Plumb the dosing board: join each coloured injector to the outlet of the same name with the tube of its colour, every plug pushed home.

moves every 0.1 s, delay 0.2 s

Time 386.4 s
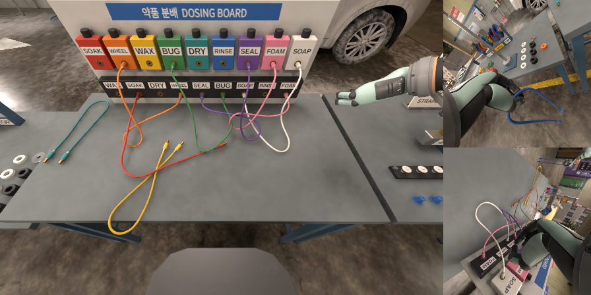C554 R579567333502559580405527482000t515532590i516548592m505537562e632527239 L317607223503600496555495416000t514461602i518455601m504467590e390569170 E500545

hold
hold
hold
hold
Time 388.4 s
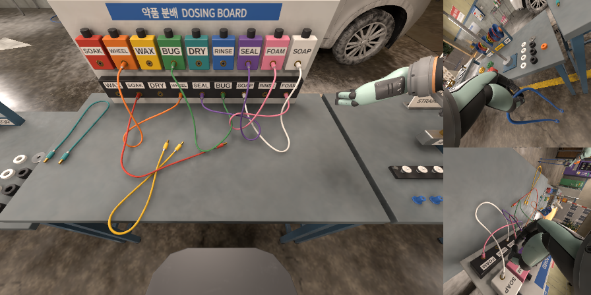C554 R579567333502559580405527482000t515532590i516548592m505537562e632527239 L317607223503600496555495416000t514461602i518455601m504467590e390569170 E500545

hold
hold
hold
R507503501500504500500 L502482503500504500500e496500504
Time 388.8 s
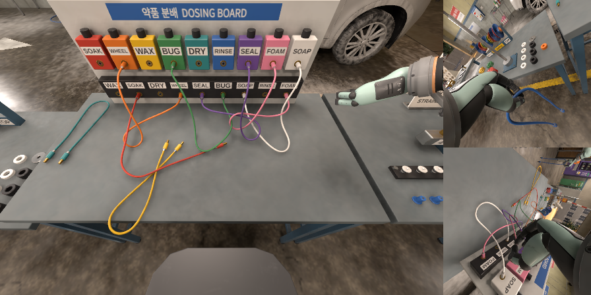C554 R579567333502559580405527482000t515532590i516548592m505537562e632527239 L317607223503600496555495416000t514461602i518455601m504467590e390569170 E500545

R515507503500508500500 L503464507500507500500e493494506
R522510504500511500500 L504448510500510500500e488486509
R527513504500513500500 L505435512500512500500e483483515
R529515504500515500500 L506430513500513500500e480480520
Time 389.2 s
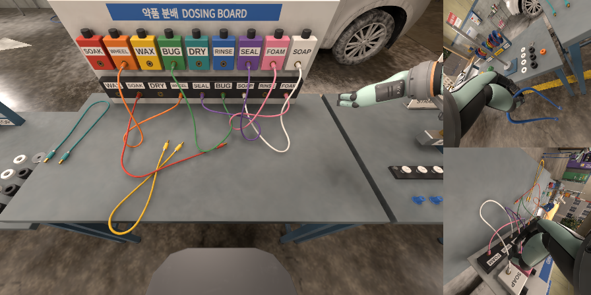C553 R584569334508559580404527490000t515532590i516548592m505537562e633527238 L318598225503600496548495413000t514461602i518455601m504467590e388569171 E500545

R529514505500515500500 L506430514499514500500e478476525
R529513505500515500500 L505430514499514500500e477471530
R528513504500515500500 L505432514500514500500e479465532
R525511503500513500500 L508436517501514500500e484463531
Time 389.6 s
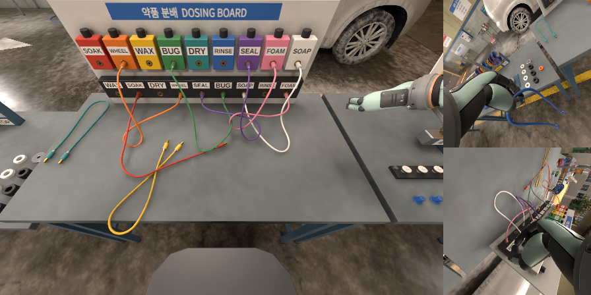C554 R596576336525560576404527511000t515532590i516548592m505537562e633528236 L320567231502600495530495405000t514461602i518455601m504467590e380560179 E500545

R521509503500511500500 L512440522502514500500e489460529
R516507502500508500500 L517451531504515499500e493468527
R510504501500505499500 L523463541507515498500e493483528
R505500500500503499500 L527472548510515498500e493494526
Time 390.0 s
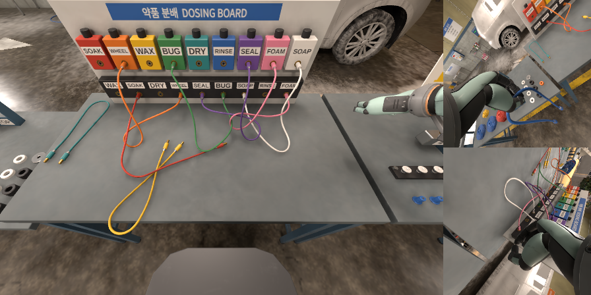C554 R606581337538560571407526527000t515532590i516548592m505537562e633528235 L323543238501600496511496401000t514461602i518455601m504467590e373543192 E500545

L530479553511516498500
L532482555512517498500
L534483556513517497500
R501499499 L535484556512516497500
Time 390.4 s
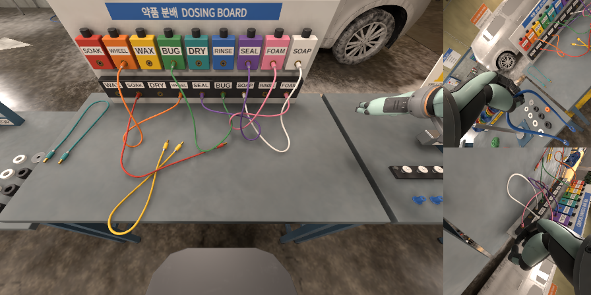C554 R609582338542560568409527532000t515532590i516548592m505537562e633528235 L334530259504600509487509401000t514461602i518455601m504467590e370538204 E500545

L536485554511516497500
L541488548510516497500
L547492541508516498500
L554497533506516499500
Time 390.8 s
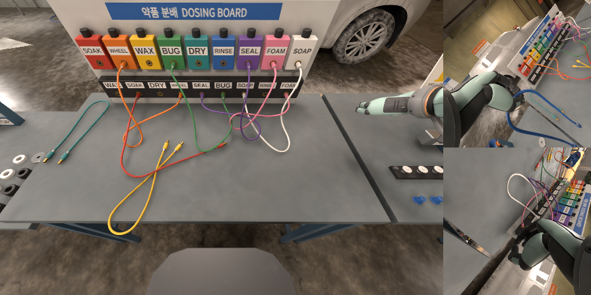C554 R609582338542560568409527532000t515532590i516548592m505537562e633528235 L350524284512597523464526410000t514461602i518455601m504467590e369537215 E500545

L561501526503517499500e498507517
L564503522502517499500e497513525
L566503521501516499500e499511526
L567504521500516499500e501506529
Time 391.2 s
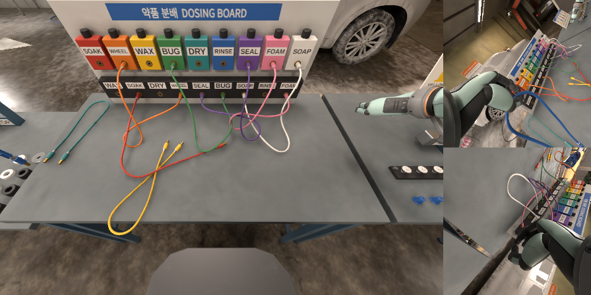C554 R609582338542560568409527532000t515532590i516548592m505537562e633528235 L377523302520594526441533426000t514461602i518455601m504467590e368537222 E500545

L567504520500517499500e503501531
L568504517500516499500e504495529
L568504514500514500500e506491530
L569504509500513501500e507498536
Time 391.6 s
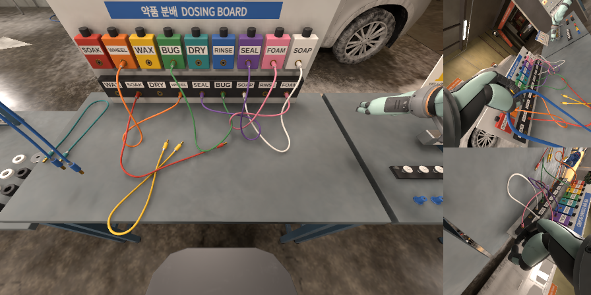C554 R609582337542560568409527532000t515532590i516548592m505537562e633528234 L406525310526594520425533443000t514461602i518455601m504467590e369538234 E500545

L570505505500511502500e510506546
L572505502499509504500
L572506498499507505500
L573505496499507505500
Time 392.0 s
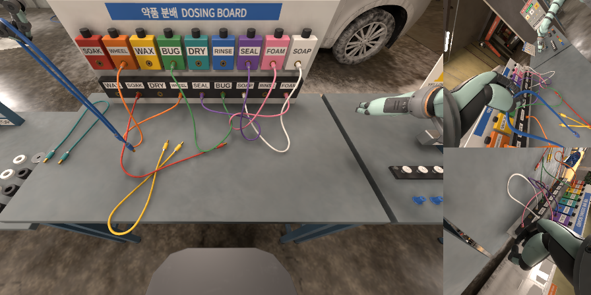C554 R609582337542560568409527532000t515532590i516548592m505537562e633528235 L436527314525596514414529457000t514461602i518455601m504467590e372537250 E500545

L573505495499507505500
L573505495498507505500
L572505495498507505500
L573506495499507505500
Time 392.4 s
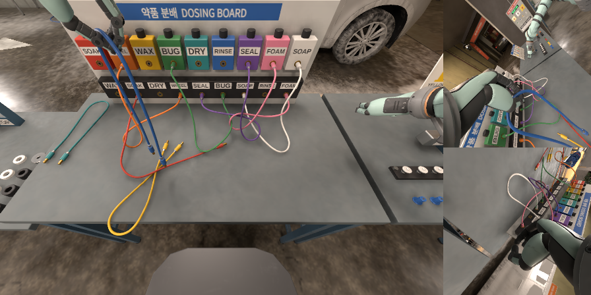C554 R609582337542560568409527532000t515532590i516548592m505537562e633528235 L463530312518598510409520464000t514461602i518455601m504467590e383536272 E500545

L573506494499507505500
L572506494499507505500
L572506494499506505500e567491528
L572506494499506505500
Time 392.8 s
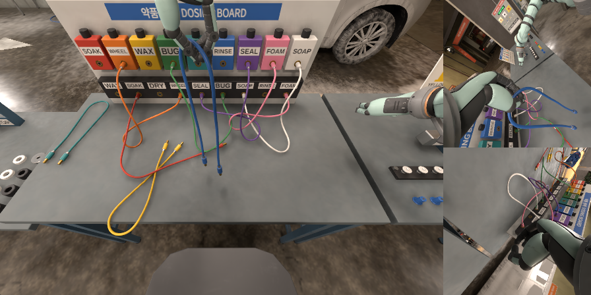C554 R609582337542560568409527532000t515532590i516548592m505537562e633528234 L494533310510599505404511474000t514461602i518455601m504467590e405529291 E500545

L571507494499507505500
L571507494499507505500
L569506494499506505500
L561506494499505504500
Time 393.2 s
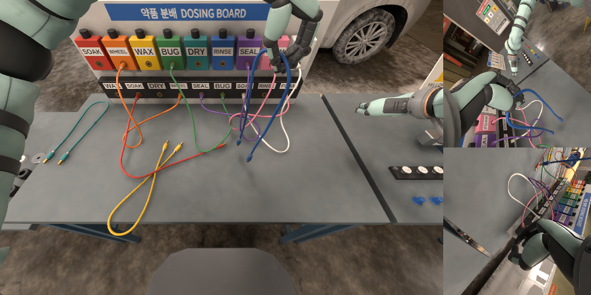C554 R609582337542560568409527532000t515532590i516548592m505537562e633528234 L524536308501600502401501483000t514461602i518455601m504467590e435524300 E500545

L551506494500505503500
L537504496500504502500
L524502497500502501500
L512501498
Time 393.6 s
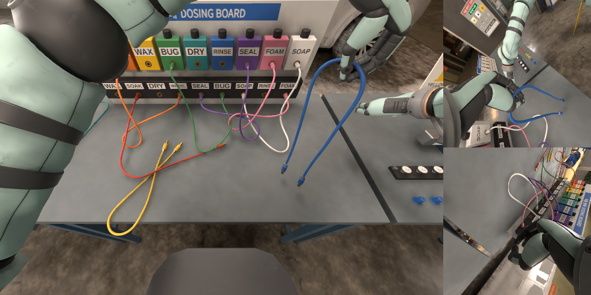C554 R608582337542560568409527532000t515532590i516548592m505537562e632528234 L551539307493600499401493492000t514461602i518455601m504467590e463521296 E500545

L503500498
hold
hold
hold
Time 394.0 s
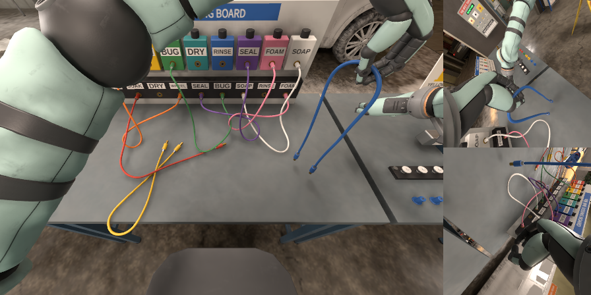C554 R608582337542560568409527532000t515532590i516548592m505537562e632528235 L558540306491600499401491493000t514461602i518455601m504467590e471521294 E500545

hold
L499498498
hold
L498498498
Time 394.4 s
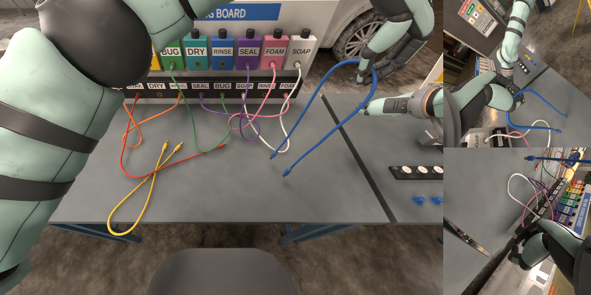C554 R608582337542560568409527532000t515532590i516548592m505537562e632528235 L558540306492600499401492493000t514461602i518455601m504467590e471521294 E500545

hold
R498498499
hold
hold
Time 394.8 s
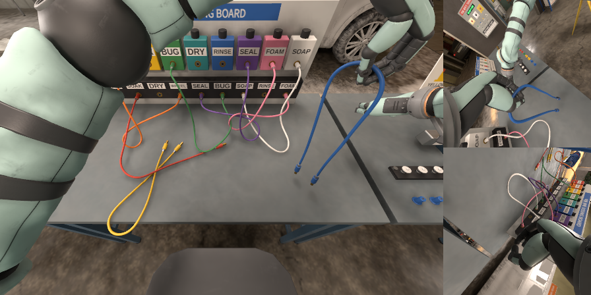C554 R608582337542560568409527532000t515532590i516548592m505537562e632528235 L558540306492600499401492493000t514461602i518455601m504467590e471521294 E500545

hold
hold
hold
hold
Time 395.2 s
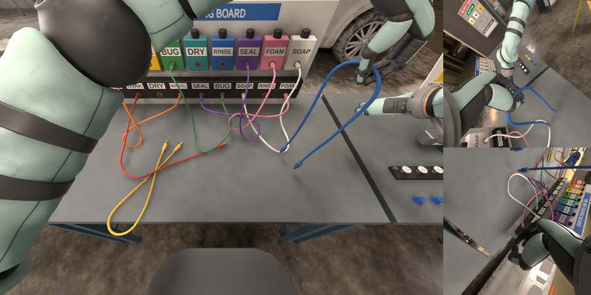C554 R608582337542560568409527532000t515532590i516548592m505537562e632528235 L558540306492600499401492493000t514461602i518455601m504467590e471521294 E500545

hold
hold
hold
hold
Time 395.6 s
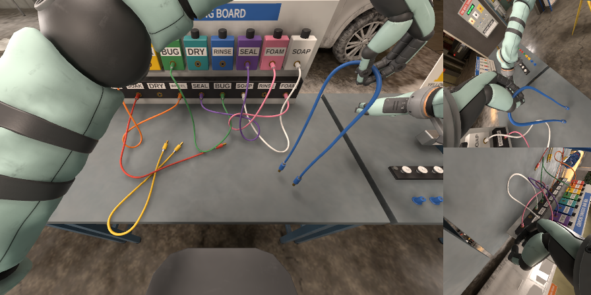C554 R608582337542560568409527532000t515532590i516548592m505537562e632528235 L558540306492600499401492493000t514461602i518455601m504467590e471521294 E500545

hold
hold
hold
hold
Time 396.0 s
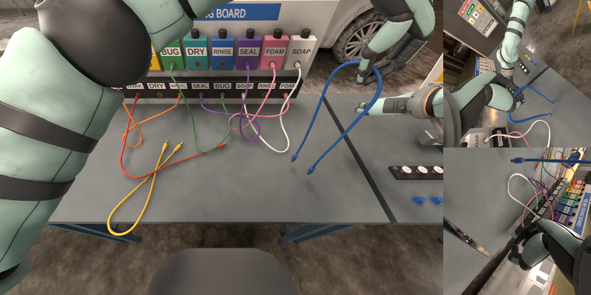C554 R608582337542560568409527532000t515532590i516548592m505537562e632528235 L558540306492600499401492493000t514461602i518455601m504467590e471521294 E500545

hold
hold
hold
hold
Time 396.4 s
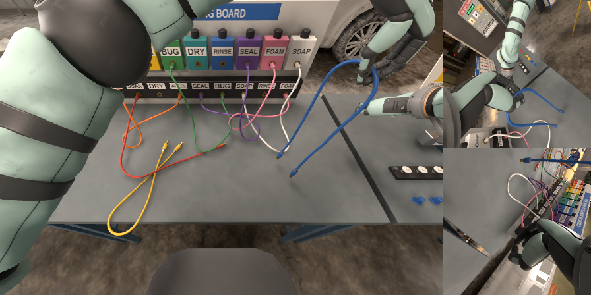C554 R608582337542560568409527532000t515532590i516548592m505537562e632528235 L558540306492600499401492493000t514461602i518455601m504467590e471521294 E500545

hold
hold
hold
hold
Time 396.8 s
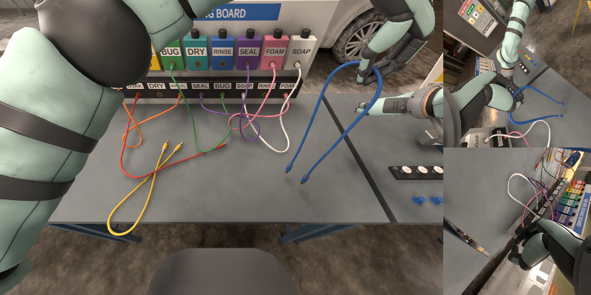C554 R608582337542560568409527532000t515532590i516548592m505537562e632528235 L558540306492600499401492493000t514461602i518455601m504467590e471521294 E500545

hold
hold
hold
hold
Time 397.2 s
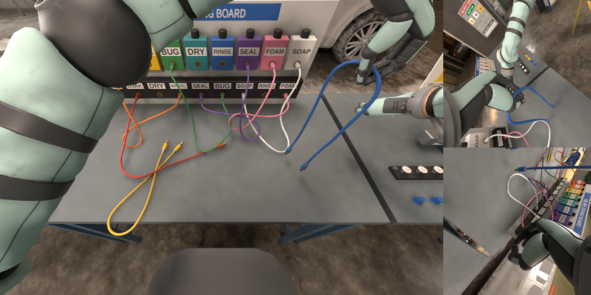C554 R608582337542560568409527532000t515532590i516548592m505537562e632528235 L558540306492600499401492493000t514461602i518455601m504467590e471521294 E500545

hold
hold
hold
hold
